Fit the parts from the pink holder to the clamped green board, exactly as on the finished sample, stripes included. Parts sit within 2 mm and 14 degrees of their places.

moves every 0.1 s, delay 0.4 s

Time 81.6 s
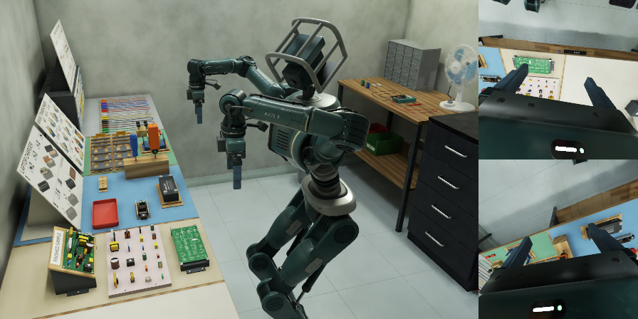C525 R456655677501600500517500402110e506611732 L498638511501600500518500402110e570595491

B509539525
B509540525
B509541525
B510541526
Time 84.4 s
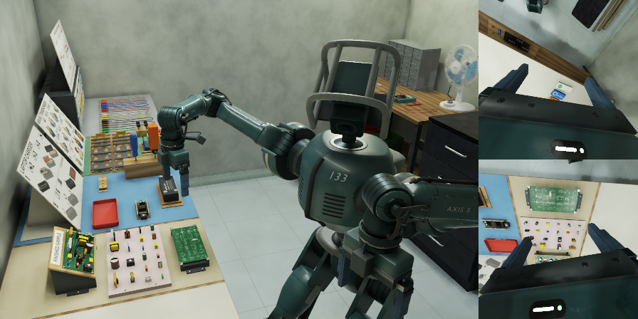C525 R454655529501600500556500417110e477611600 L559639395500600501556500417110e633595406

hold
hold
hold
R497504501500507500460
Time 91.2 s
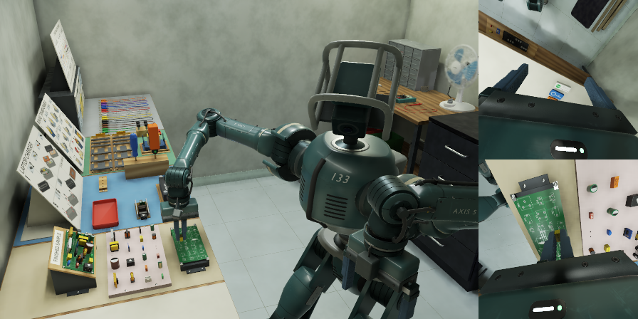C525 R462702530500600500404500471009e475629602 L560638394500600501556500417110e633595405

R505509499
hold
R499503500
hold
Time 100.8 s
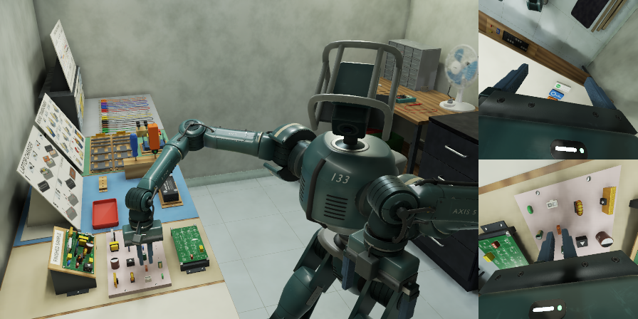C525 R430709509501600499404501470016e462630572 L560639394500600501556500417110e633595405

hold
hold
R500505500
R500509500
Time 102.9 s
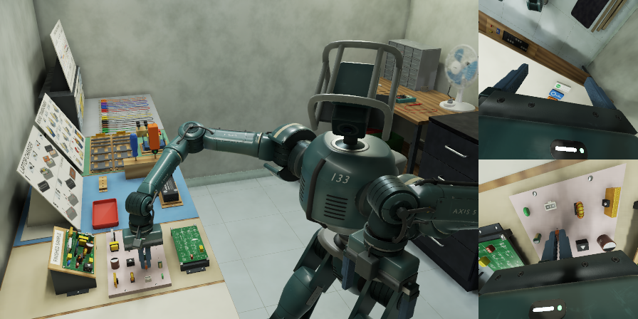C525 R431710510501600500404501470006e463630574 L560639394500600501556500417110e633595405

R534493541e522500549
R535496542
R535497542
R534500541
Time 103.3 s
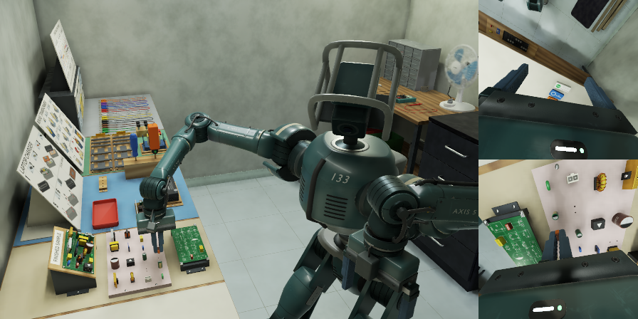C525 R442704523500600500404500470006e468627590 L560638394500600501556500417110e633595405

R531503539
R525508531
R518510522
R510510512
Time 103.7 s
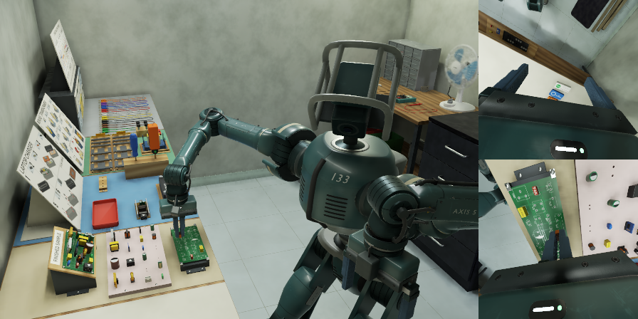C525 R457702540500600500404500471006e480631610 L560639394500600501556500417110e633595405

R503508505
R500505500
R500503499
R500501500
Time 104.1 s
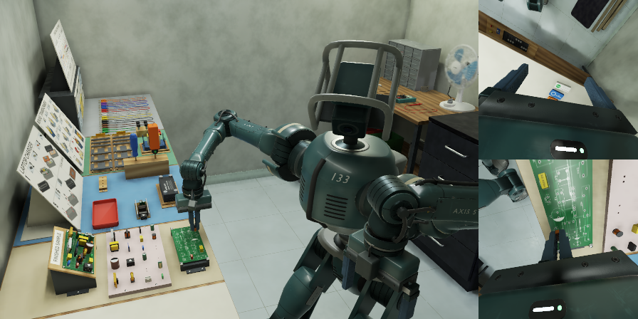C525 R465706550501600500404501470006e490636619 L560638394500600501556500417110e633595405

hold
hold
hold
R499503500
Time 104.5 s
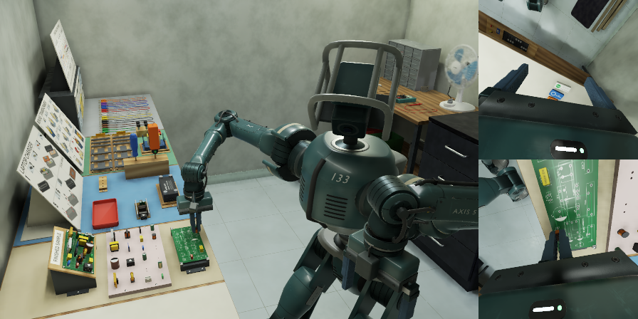C525 R465707550501600500404501470006e490636619 L560638394500600501556500417110e633595405

R499506501
R500508501
R500506500
hold
R500501500
hold
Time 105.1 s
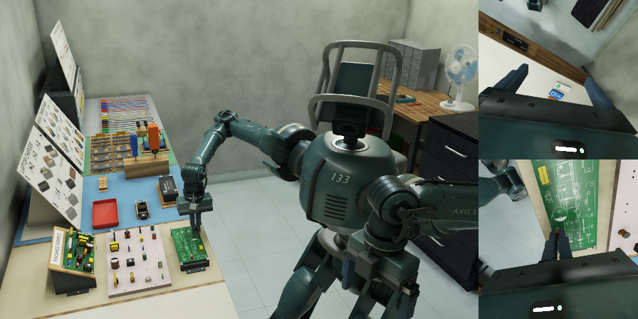C525 R465709550501600500404501470006e489636619 L560638394500600501556500417110e633595405

hold
R500502500
R500502500500500500510
R500502500500500500505
hold
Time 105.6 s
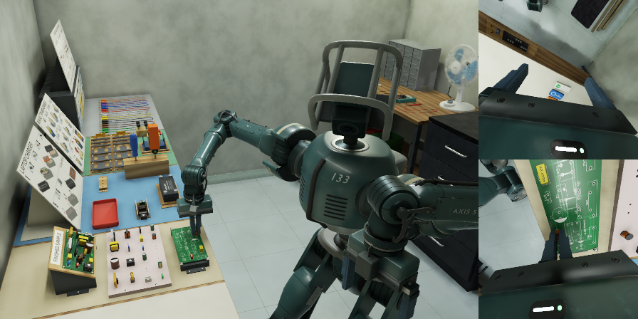C525 R465710550501600500404501470006e489636618 L560638394500600501556500417110e633595405

hold
R500498500
R500492500
R498486500
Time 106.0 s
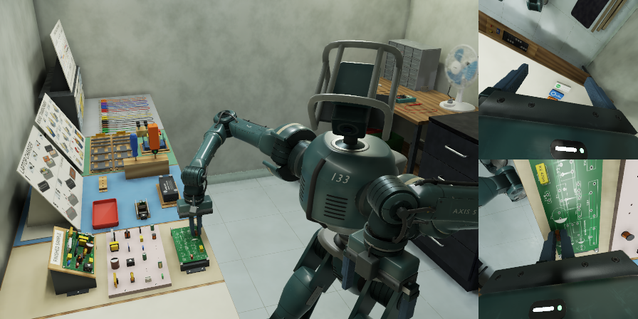C525 R465711550501600500404501470011e489636618 L560638394500600501556500417110e633595405

R490485499
R478488498
R463492496
R451496495500500500508
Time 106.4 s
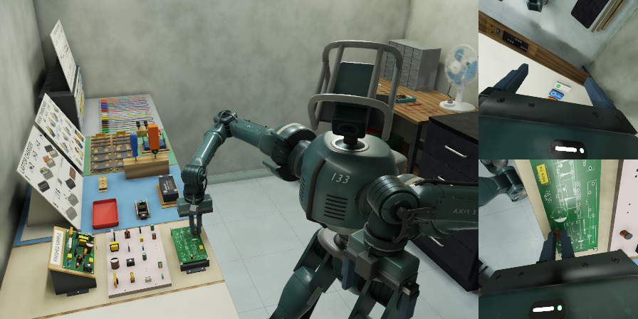C525 R464707550501600500404501470011e490636619 L560638394500600501556500417110e633595405

R445499495
R443501495
R443503495
R446505495
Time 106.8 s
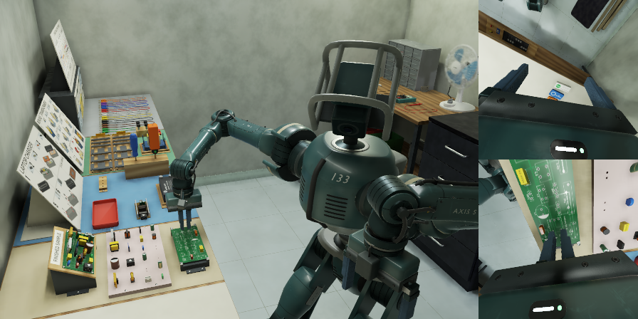C525 R451704549501600500404501471017e484634614 L560638394500600501556500417110e633595405

R457508496e482496472
R469511497
R483510498
R494509500
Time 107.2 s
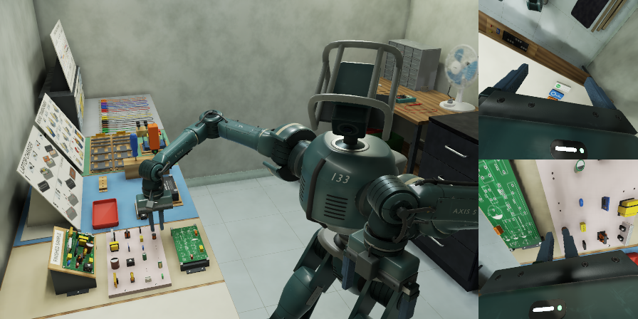C525 R427705547501600500404501471019e474632602 L560638394500600501556500417110e633595405

R500505500
hold
R500501500
hold
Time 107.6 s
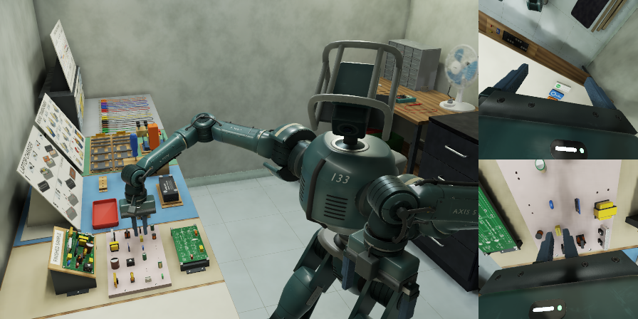C525 R419710546501600500404501470019e470632596 L560638394500600501556500417110e633595405

hold
hold
R501505500
R501510500
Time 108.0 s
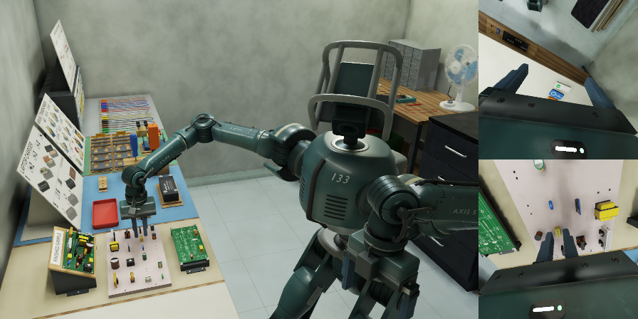C525 R419710546501600500404501471019e471632596 L560638394500600501556500417110e633595405

R500511500
R500508500
R500504500
hold
hold
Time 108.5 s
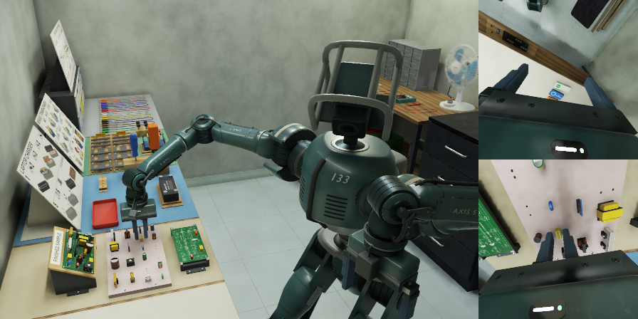C525 R419713546501600500404501471019e470633595 L560638394500600501556500417110e633595405

R500500500500500500481
hold
hold
hold
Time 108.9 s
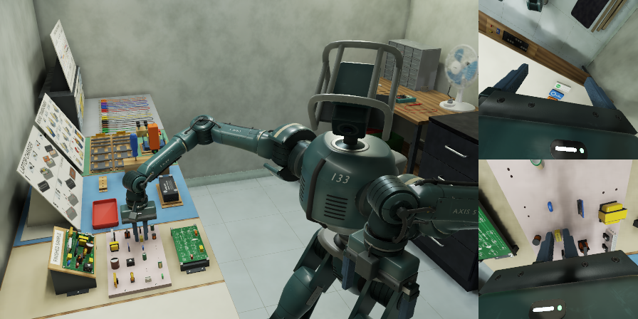C525 R419714546501600500404501471019e470633595 L560638394500600501556500417110e633595405

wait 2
R500494500
R501488499
R509481495
R519478489
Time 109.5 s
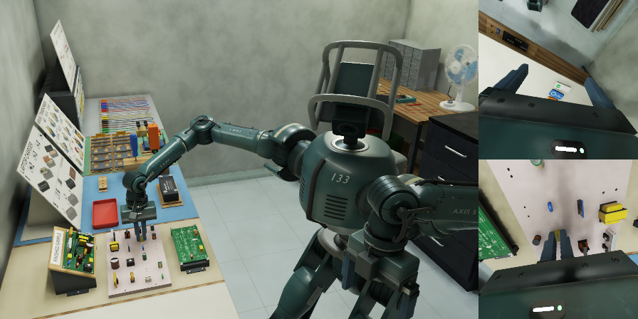C525 R419714546501600500404501470009e470633595 L560638394500600501556500417110e633595405

R530480482
R539486476
R545491473
R547494471e499495498
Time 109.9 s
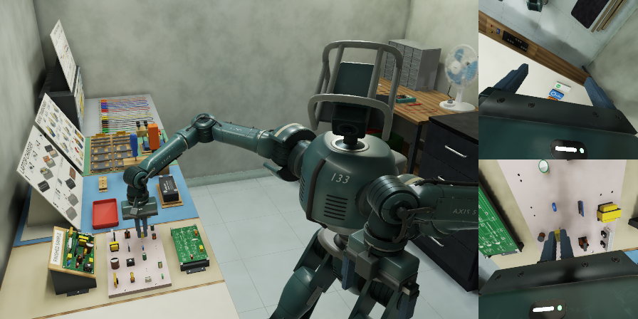C525 R423707544500600500404500470009e472631597 L560638394500600501556500417110e633595405

R547497472e497493494
R544501474
R536507479
R526511484
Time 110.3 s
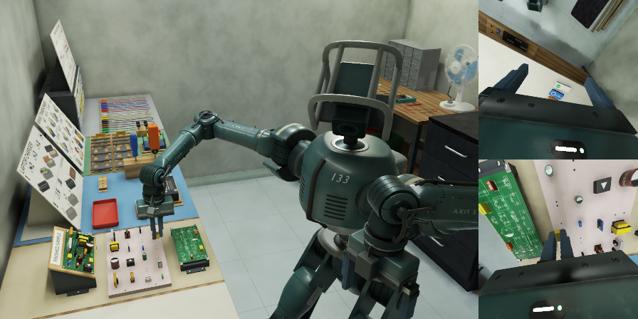C525 R440702533500600500404500471009e472630599 L560638394500600501556500417110e633595405

R514511492
R504508497
R500505500
hold
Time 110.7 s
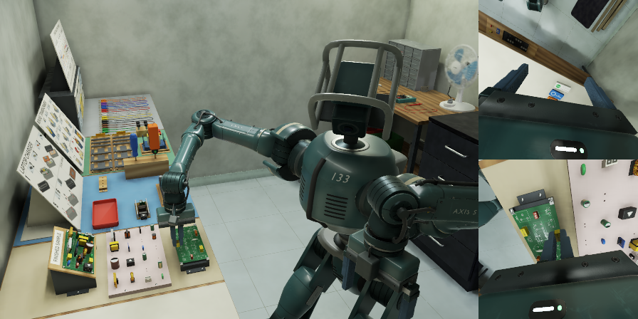C525 R455705524500600500404501471009e470629594 L560639394500600501556500417110e633595405

hold
hold
hold
R499504500
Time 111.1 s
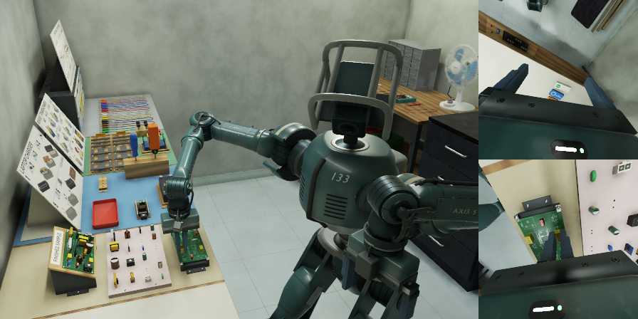C525 R456707523501600500404501471009e470629594 L560638394500600501556500417110e633595405

R499507500
R500508500
R500506500
R500504500
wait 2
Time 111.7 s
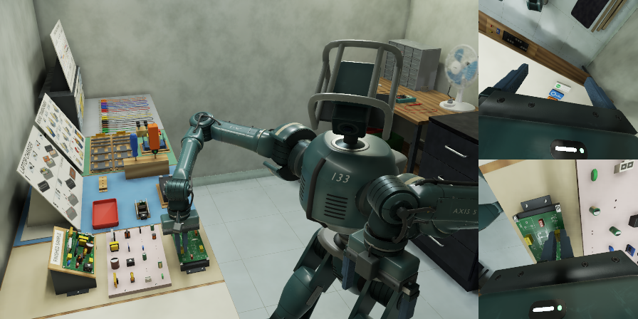C525 R456709523501600500404501471009e469630593 L560638394500600501556500417110e633595405

hold
R500501500
R500502500500500500510
R500502500500500500505
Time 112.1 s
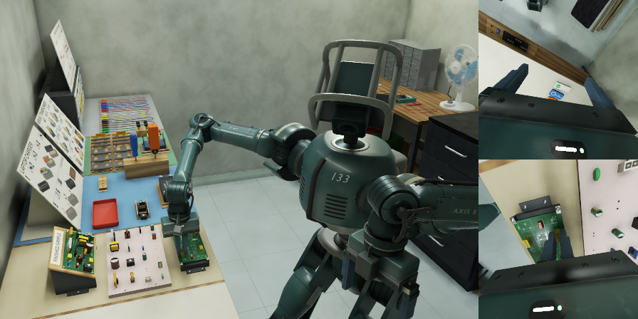C525 R456710523501600500404501471009e469630593 L560638394500600501556500417110e633595405

R500499500
R500490500
R498482500
R490481503
R479486506
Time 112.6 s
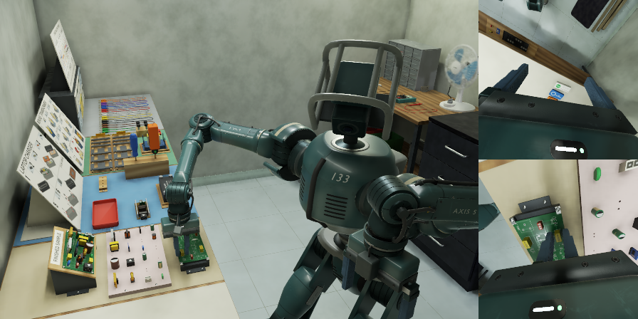C525 R456710523501600500404501471014e469631593 L560638394500600501556500417110e633595405

R463493511
R452498515e500497499
R445502517
R446504516
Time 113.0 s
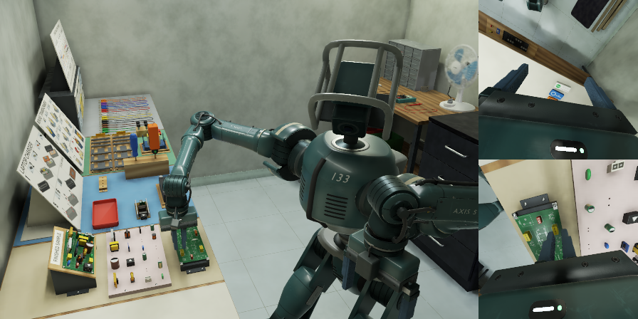C525 R452704524501600500404501471014e470629595 L560638394500600501556500417110e633595405

R457510513
R470514510
R484513505
R494509501
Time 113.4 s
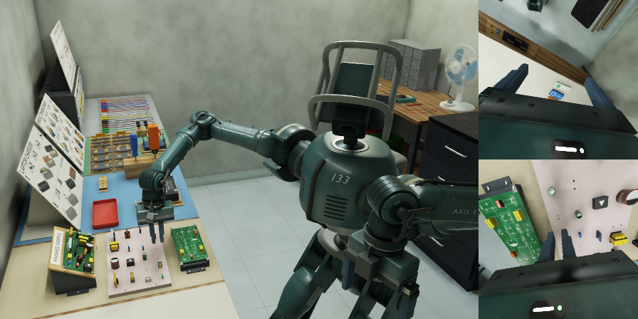C525 R431704531501600500404501471014e469629592 L560638394500600501556500417110e633595405

R500505499
hold
R500501500
hold
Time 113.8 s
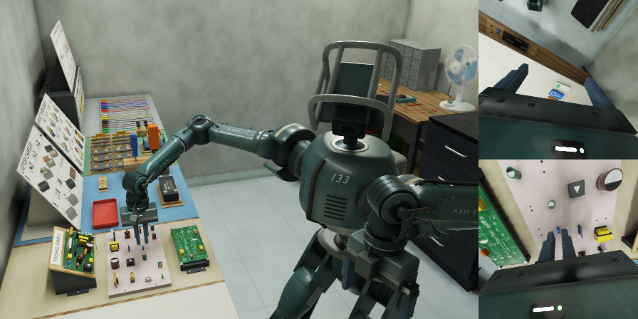C525 R423709534501600500404501470014e468631589 L560638394500600501556500417110e633595405

hold
hold
R500506500
R500512500
R500513500
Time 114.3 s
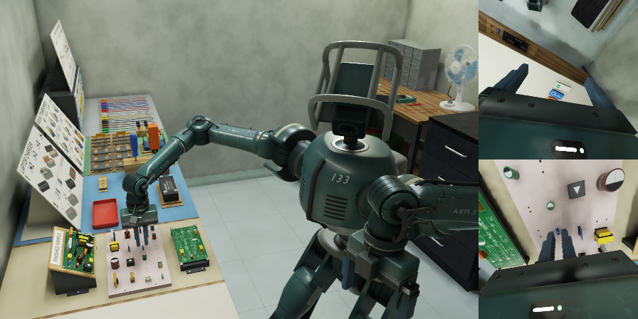C525 R423710534501600500404501471014e467631589 L560638394500600501556500417110e633595405

R500508500
R500504500
hold
hold
R500500500500500500486
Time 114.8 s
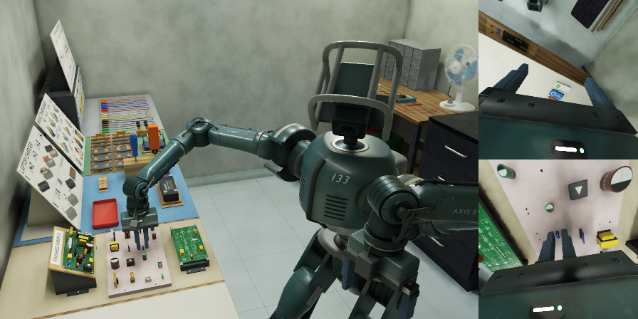C525 R423714534501600500404501470014e467633588 L560638394500600501556500417110e633595405

hold
hold
hold
hold
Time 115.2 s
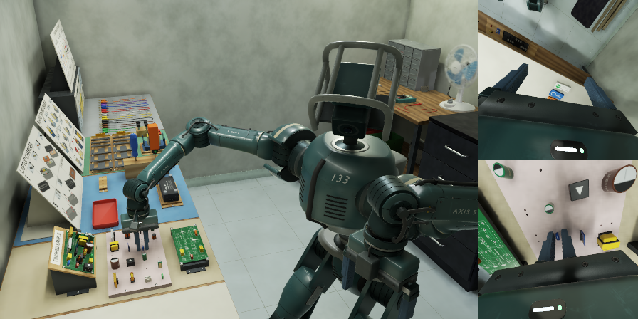C525 R423714534501600500404501470012e467633588 L560638394500600501556500417110e633595405

hold
R500494501
R502487500
R509481496
R517479492
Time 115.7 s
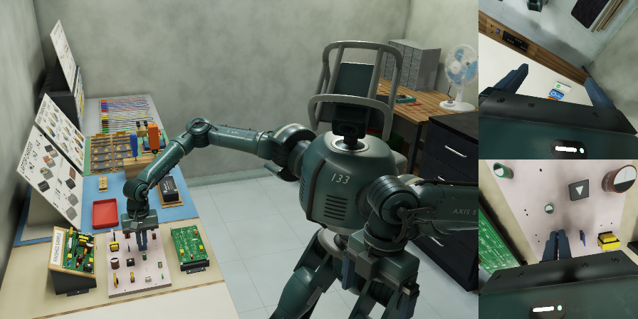C525 R423714534501600500404501470004e467633588 L560638394500600501556500417110e633595405

R528481487
R538485482e503491505
R544491480e502491503
R545494479
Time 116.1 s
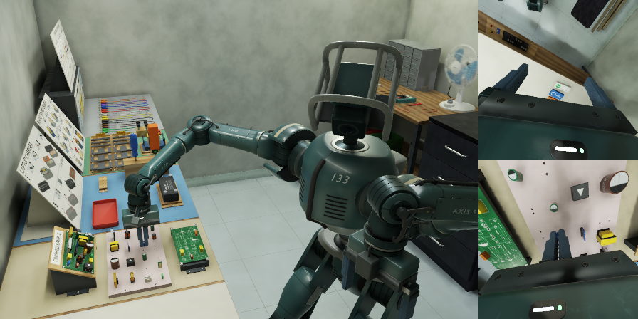C525 R427706532500600500404500471004e468631591 L560638394500600501556500417110e633595405

R544498480
R541501481
R534506484
R525510488
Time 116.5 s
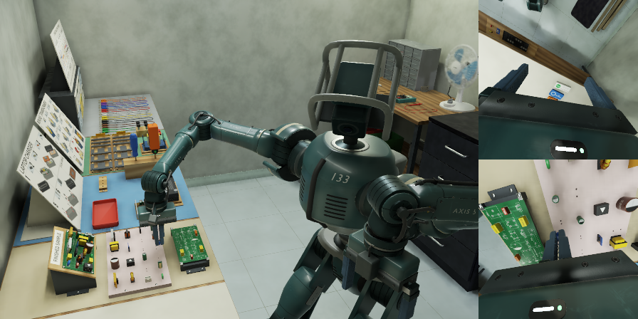C525 R443703524500600500404500471004e469628592 L560638394500600501556500417110e633595405

R513510494
R504508498
R500505500
R499503500
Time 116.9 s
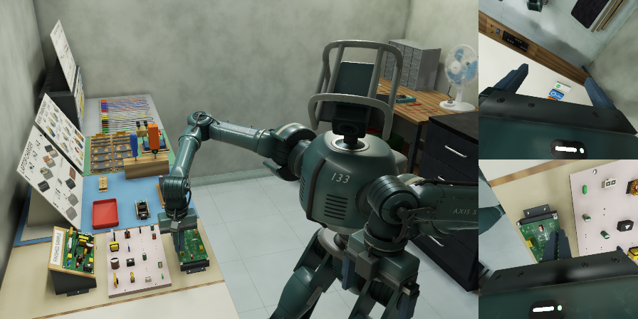C525 R457705517500600500404501470004e467628588 L560639394500600501556500417110e633595405

hold
hold
R500500500
hold
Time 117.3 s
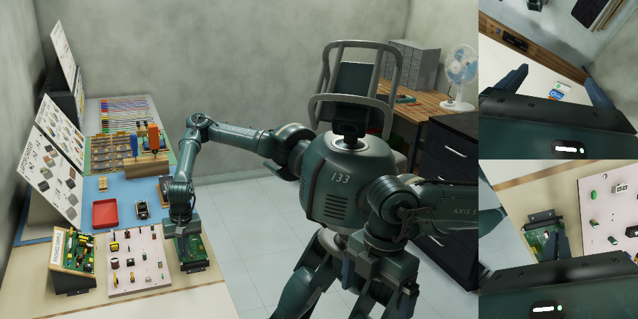C525 R458707517501600500404501471004e467629588 L560638394500600501556500417110e633595405

hold
R500503500
R500507500
R500508500
R500507500
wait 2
